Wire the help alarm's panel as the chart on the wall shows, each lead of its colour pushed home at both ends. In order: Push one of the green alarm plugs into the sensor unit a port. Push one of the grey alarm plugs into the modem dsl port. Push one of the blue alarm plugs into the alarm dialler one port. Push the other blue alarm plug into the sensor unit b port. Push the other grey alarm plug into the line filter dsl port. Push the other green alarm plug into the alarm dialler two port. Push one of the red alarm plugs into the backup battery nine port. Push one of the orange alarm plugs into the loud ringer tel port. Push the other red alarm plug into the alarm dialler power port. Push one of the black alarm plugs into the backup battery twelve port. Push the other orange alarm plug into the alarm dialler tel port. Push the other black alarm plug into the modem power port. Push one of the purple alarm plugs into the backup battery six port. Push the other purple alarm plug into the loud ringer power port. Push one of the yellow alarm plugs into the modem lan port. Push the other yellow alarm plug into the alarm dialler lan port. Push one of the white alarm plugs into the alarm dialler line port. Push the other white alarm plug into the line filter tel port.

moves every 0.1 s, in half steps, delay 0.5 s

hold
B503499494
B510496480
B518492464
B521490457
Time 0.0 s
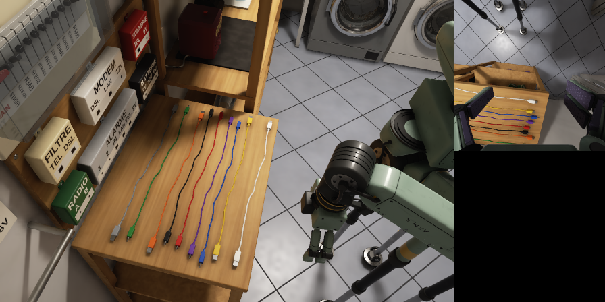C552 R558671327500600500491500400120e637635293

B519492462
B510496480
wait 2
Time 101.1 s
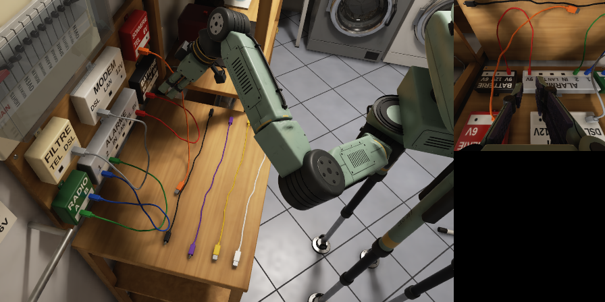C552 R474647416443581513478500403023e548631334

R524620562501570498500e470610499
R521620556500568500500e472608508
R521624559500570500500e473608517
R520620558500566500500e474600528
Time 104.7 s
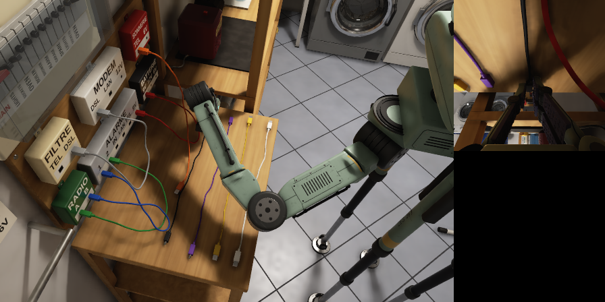C552 R497711453512582556402500521012e536686345

R492428491500440500500
R492432491500436500500
R492434491502436501500
R493436489503436500500e507430488
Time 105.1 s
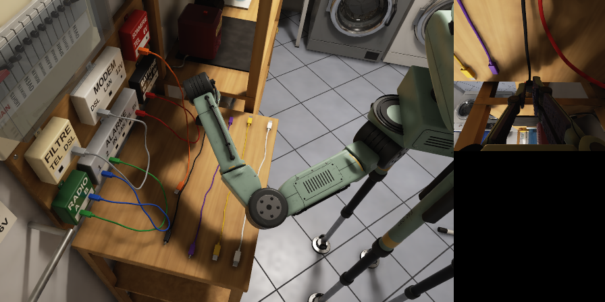C552 R497701452510582556402500518012e535681345

R492440488501434498500e504422498
R492442488500434500500e502418507
R490444490500436500500e499418520
R490444490500436500500e498418527
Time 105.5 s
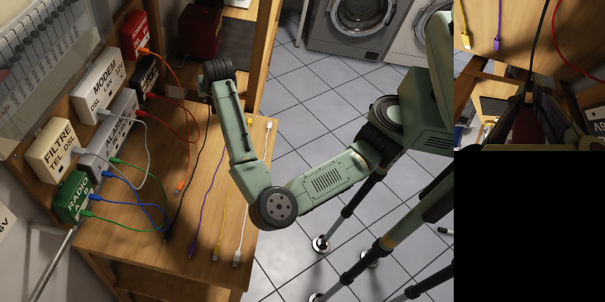C552 R495686450485582555403499475012e536670339

R485448490500436500500e498418537
R475452492500436500500
R448466501500444500500
R421486507500454500500
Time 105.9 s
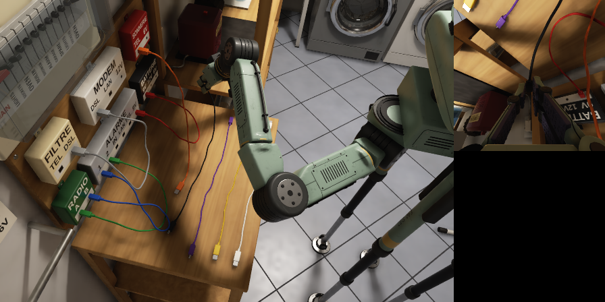C552 R493673447461582542426500433012e538655338

R412526513500474500500e478498549
R414560517e476524535
R430574515e479538519
R451564512
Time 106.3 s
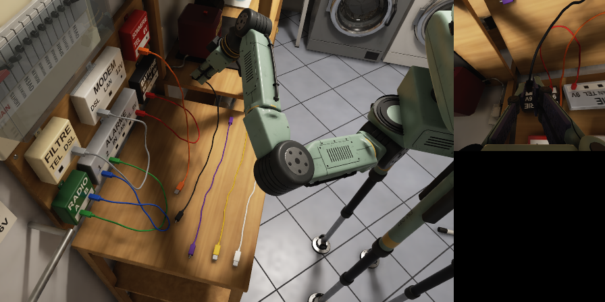C552 R489662445447582521463500407012e537638345

R469546506
R482530503
R493516502
hold
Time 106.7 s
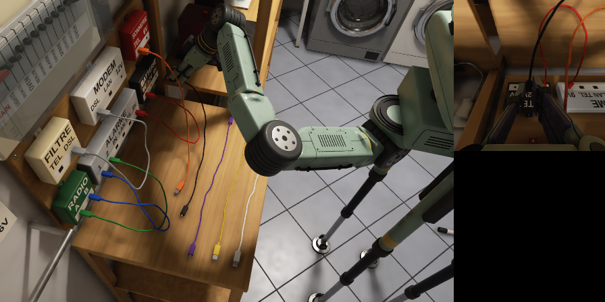C552 R471669448445583512479500402012e532636356

hold
hold
hold
R500500500
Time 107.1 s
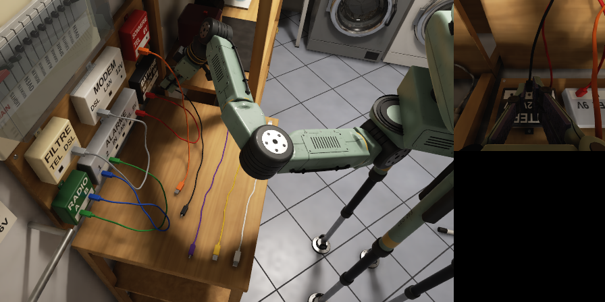C552 R465678450444582512479500402012e530642358

hold
R497500500
R489502501500500503500
R482502503
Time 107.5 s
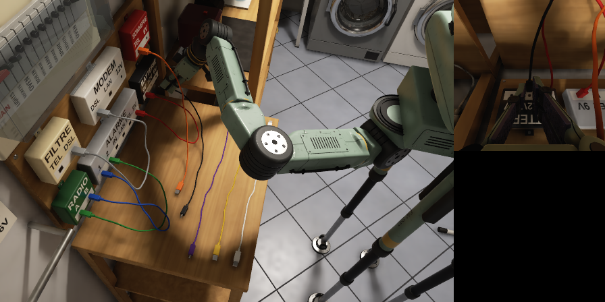C552 R465678450444582512478500402012e530643358

R481502505500498503500
R482502503
R485502503500500503500
R485500503
R487500503
R490500502
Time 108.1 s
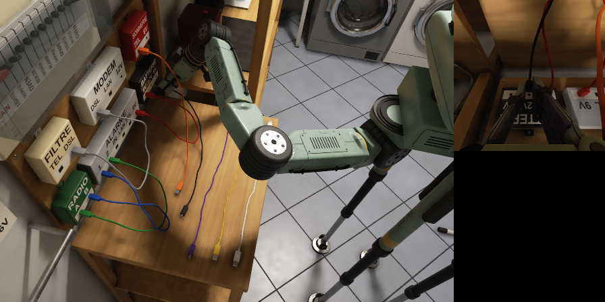C552 R463678450443581512478500402012e529643359

R490502502
R487504503e500496503
R485504503
R485504503
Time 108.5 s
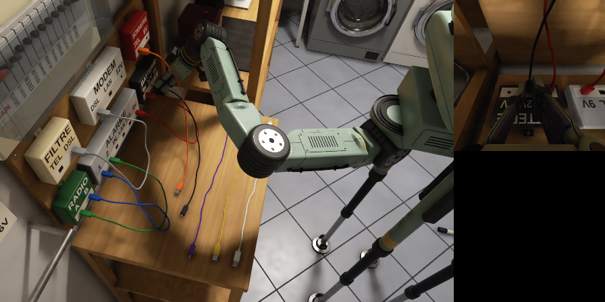C552 R460679451442581512479500402012e528644360

R482506503
R482506503
R483504502
R482504503
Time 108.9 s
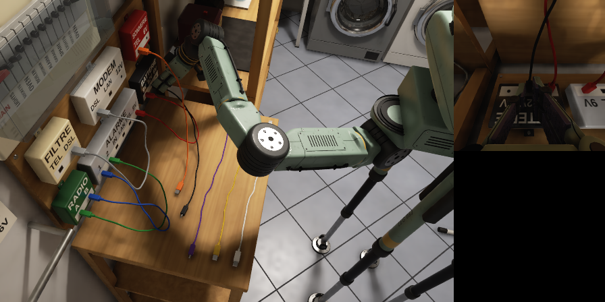C552 R458679451442581512479499402012e528644361

R482506503
hold
hold
R489502501
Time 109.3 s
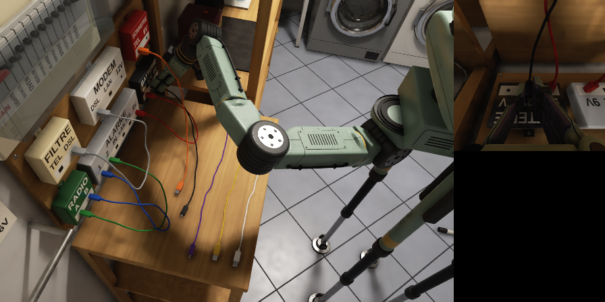C552 R457679451443581512479499402012e528644362

R497498500502500504511
hold
R500500500
hold
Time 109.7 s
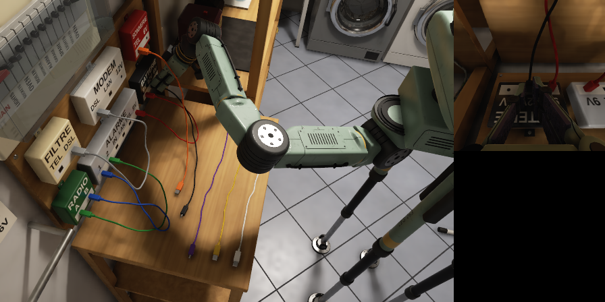C552 R457678451444582512479499402012e528644363

R503498500
R507492498
R515482497
R531466494
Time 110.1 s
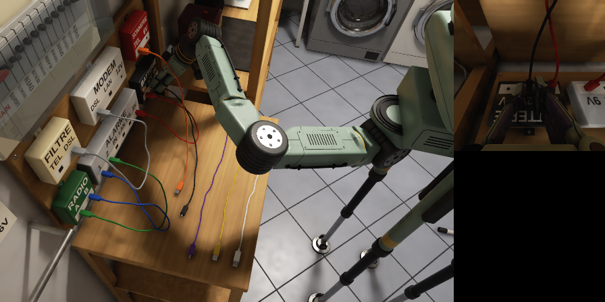C552 R457678451443581512479500402022e528644362

R546450489e515468482
R558428486e522456477
R568412486e524450481
R574402486e526446485
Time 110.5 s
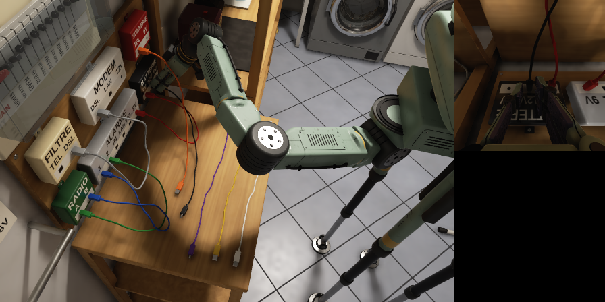C552 R458677451442581512479500402023e528643362

R574400486e518464491
R577398483e513476497
R573412477500496497500
R555466452500476497500
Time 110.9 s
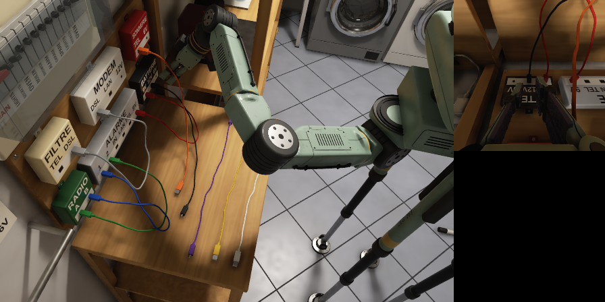C552 R468665449442580513479500402023e531637358

R531526425498452499500
R501568410498438499500e517498467
R487584409500434497500e519494471
R481590407500434497500e513500475
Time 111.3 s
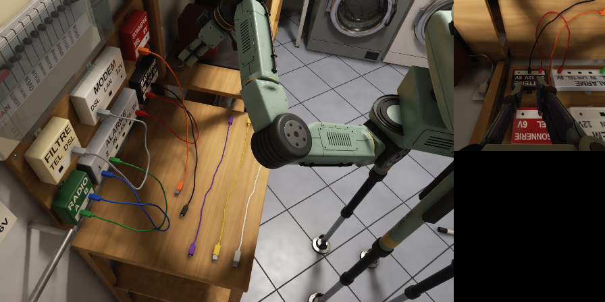C552 R484644445442580513479500402023e535629356

R480592408501434498500e505510481
R480594411500434500500
R482592415498438499500
R481592417500440497500
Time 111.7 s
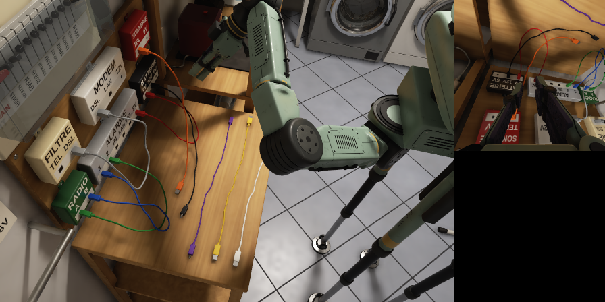C552 R489650430441581492513500401023e539627350

R482594418501440498500e495526491
R482594418500440500500e499510494
R483588423500444500500e500500500
R487578437500452500500e495516496
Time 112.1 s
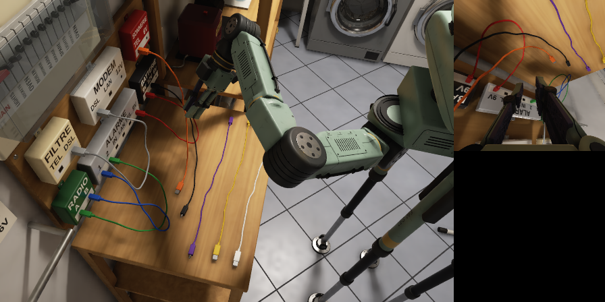C552 R485670411452581466558500418023e541629346

R491564454502466501500e491526498
R496548473500480500500
R498530490
R498516499
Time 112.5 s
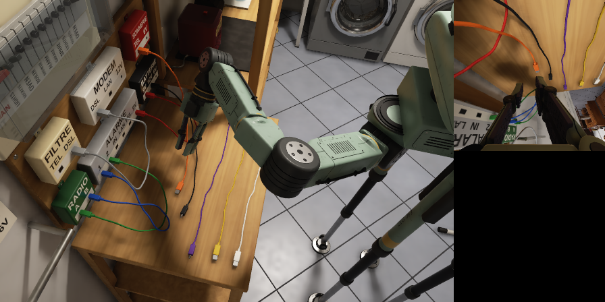C552 R481689393471581450587500450023e539635344

R500504500502500501500
hold
hold
hold
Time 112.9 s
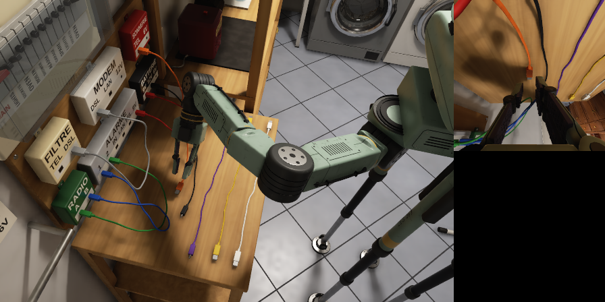C552 R479702385483582445596500471023e538639343

R500512497
R499524494
R498534493
R498536496500498500500
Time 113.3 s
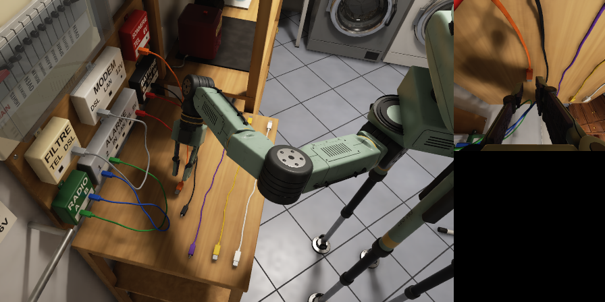C552 R479703384483582445596501471023e538640343

R500528497
R500518500
R500508500
R500502500500500500477
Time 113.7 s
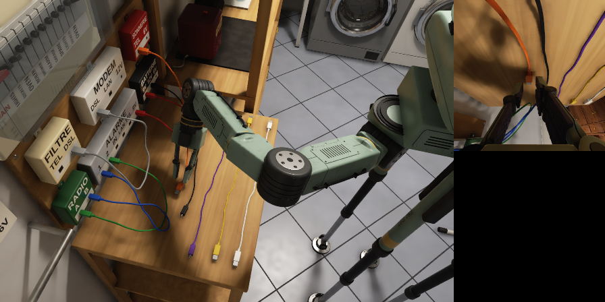C552 R479706384483582445596500471023e538641342

hold
hold
hold
hold
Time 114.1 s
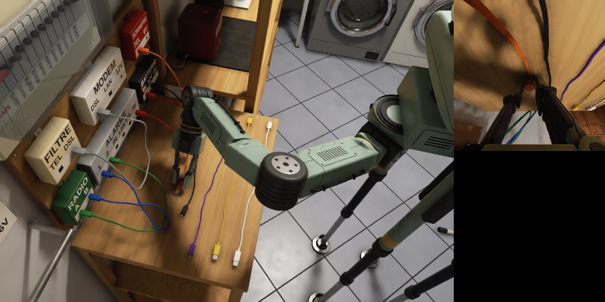C552 R479711383484582445596500472023e537645342

hold
hold
hold
hold
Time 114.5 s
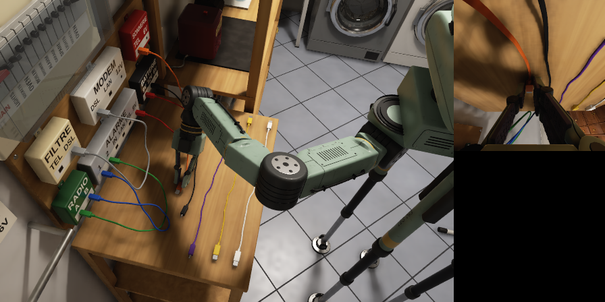C552 R479712383484582445596500472014e537645342

R499492502e502490501
R501478506500504500500e503482503
R504454511500510500500e508472499
R504436517500520500500e514464496
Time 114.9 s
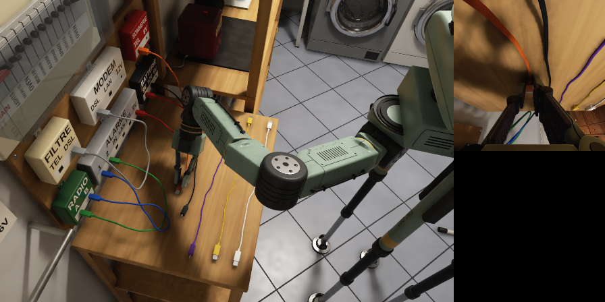C552 R479712383484582445596500472014e537645342

R501432521500540500500e524456486
R497440526498556499500e530460476
R486446530500564500500e532468474
R472446534500568500500
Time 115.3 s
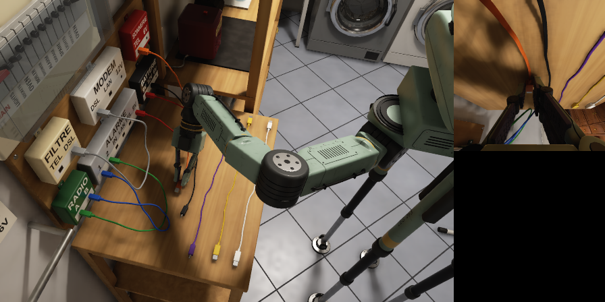C552 R479709384483582445595500470014e537643343

R459448537500570500500
R453452539500566500500e510526472
R453458539500568500500e507534472
R457462537500568500500
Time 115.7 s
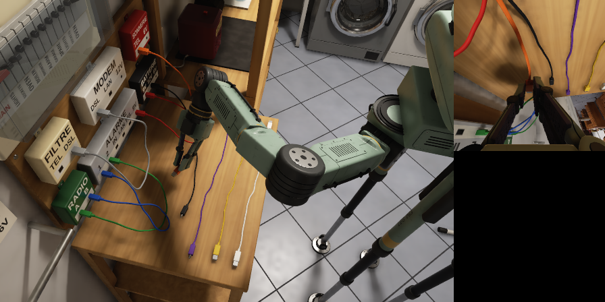C552 R479695389467582453581500442014e541635340

R462468536502568501500
R466476534502564501500
R467488530500556500500e503524487
R470496524500544500500
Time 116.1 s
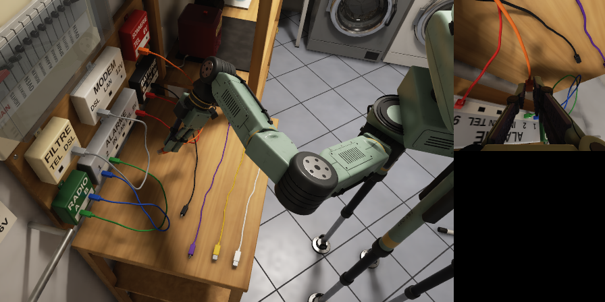C552 R470684397449582475544500410014e546634334

R475500518502528501500
R477502512502516501500
R485502506
hold
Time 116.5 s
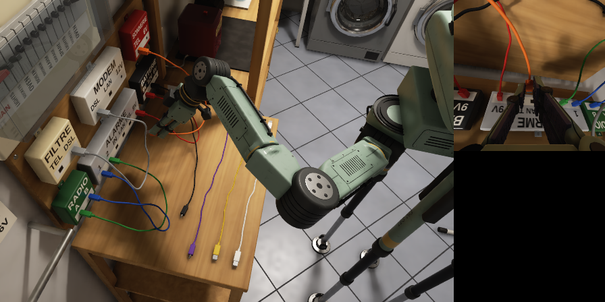C552 R463679404443582498502500400014e547640330

hold
R501500498
hold
hold
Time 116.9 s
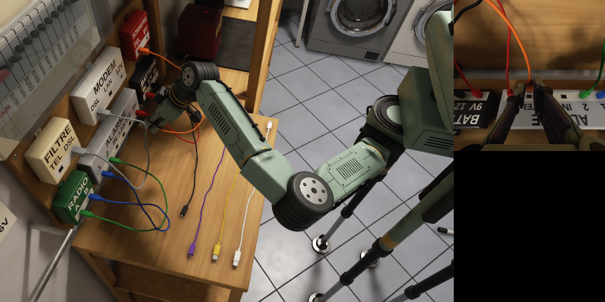C552 R457678408444582512479500402014e546644330

R492500501
R483500504498500499500
R479502506
R481502505499500502500
R483500502
R485498503
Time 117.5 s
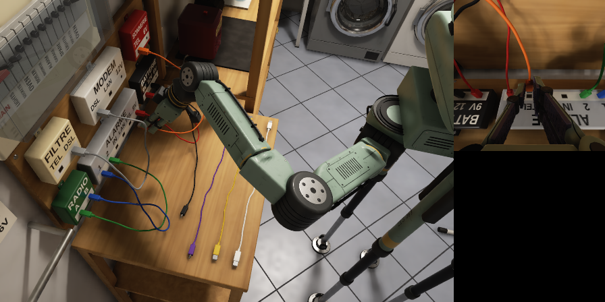C552 R457678408444582512479500402014e546644330

R486500504
R486500504e494492511
R487502503e495492509
R487502503e495500506
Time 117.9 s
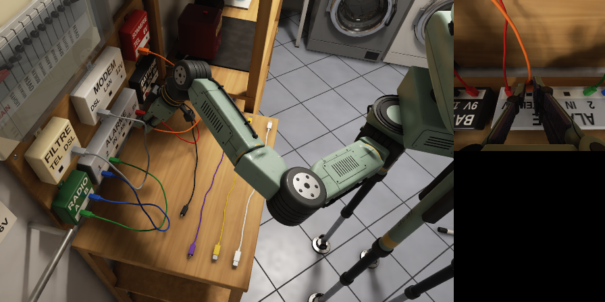C552 R452679409444582511479499402014e543645333

R487504503
R486504501
R485504503
R482504503
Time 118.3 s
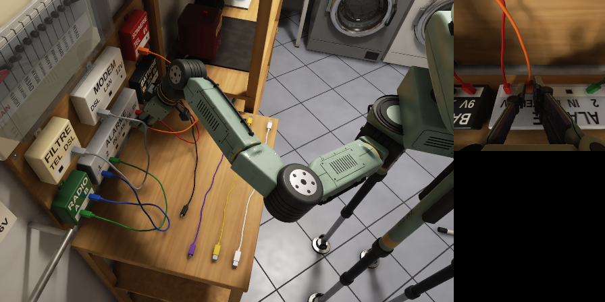C552 R450679409444582511479499402014e542644335

R479506503
R480506502
R485504503
hold
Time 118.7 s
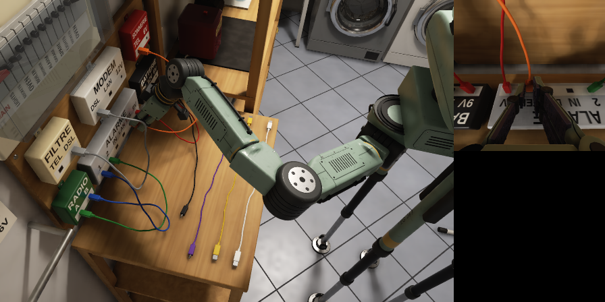C552 R449678410444582511479499402014e541644336

hold
hold
R492502501
R497500500501500506510
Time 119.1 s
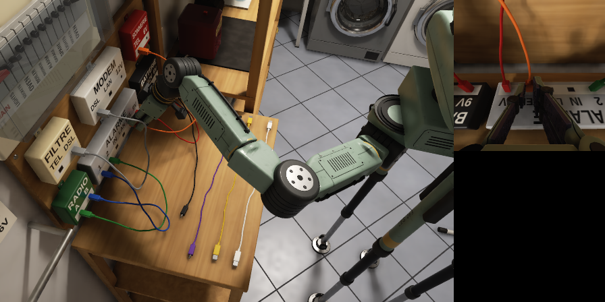C552 R447678410445583511479499402014e540644337

R500498500500500503509
hold
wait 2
R507492498
R517482496
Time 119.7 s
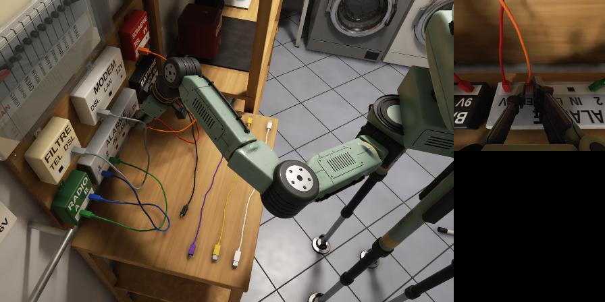C552 R447678410444582511479499402014e540644337

R532464493
R546448491e528468479
R560426487e536456475
R568408486e539452478
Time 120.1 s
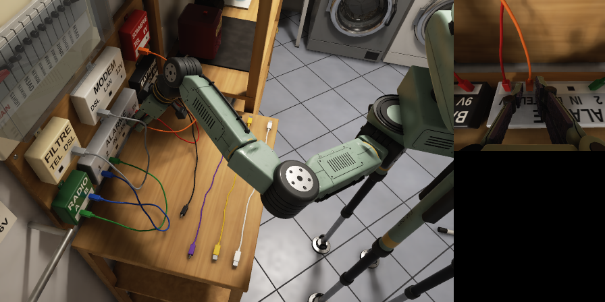C552 R447678410444582511479499402023e540644337

R572398485500500500500e541452479
R575396484e531466484
R576396480498496499500e523478488
R574414473500488497500e527472489
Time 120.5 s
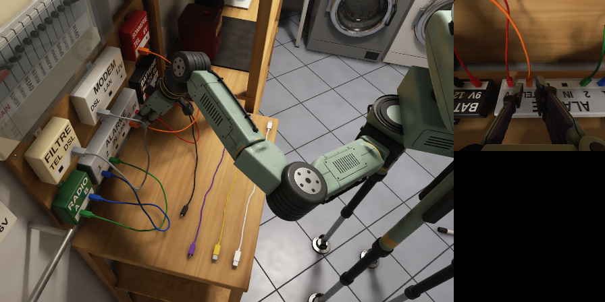C552 R454671409444582511479499402023e544641334

R561470454501466498500e538470482
R541534438501444498500e539480478
R521582434501434498500e524494484
R511600436498432499500e510500490
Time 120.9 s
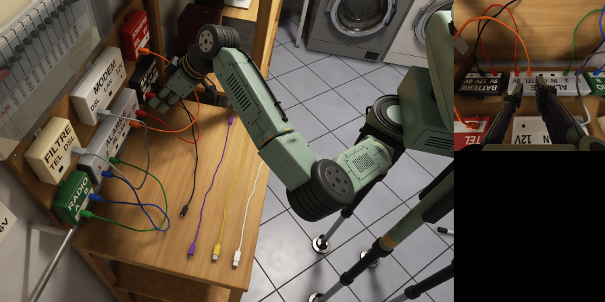C552 R469651405443581511479499402023e552632329

R510610435498432499500e500504497
R508612437500432500500e492510501
R508614437501432498500e485518503
R509614440501434498500e476526506
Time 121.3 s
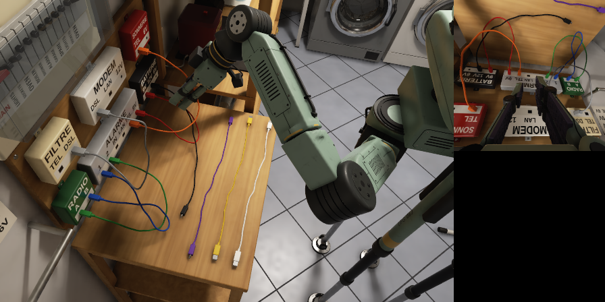C552 R482644396442582498502499400023e559627325

R507612444500438500500e472532508
R506610445500440500500e473524511
R500592456500448500500e474522512
R500574466500460500500
